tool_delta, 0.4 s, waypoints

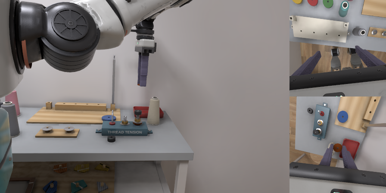R -2 151 844, 0 100 -1, -24 1 97, 32. L -520 108 557, 0 100 0, 93 0 38, 128. Base. Camera 316, 2 24 97, 100 -6 0

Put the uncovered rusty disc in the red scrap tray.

R461531519499500597494 L500500501500500500500 B500500500
